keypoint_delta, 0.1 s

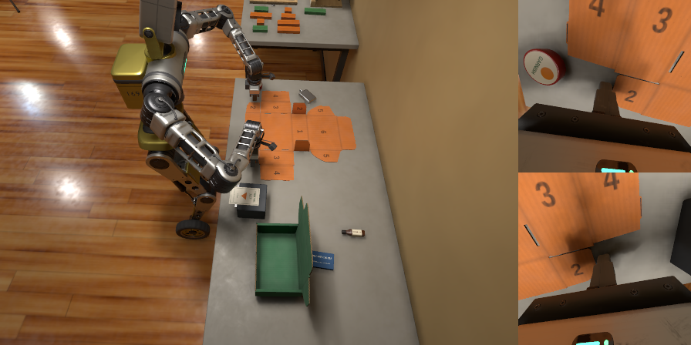R -12 1099 747, 0 99 -11, -1 -11 -99, 0. L -7 1099 1153, 0 99 11, -1 11 -99, 0. Base. Camera 1117, 1 84 54, 100 -1 0

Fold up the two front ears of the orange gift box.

R500507507499500504499499495 L501507493499501495499500504 B500500500
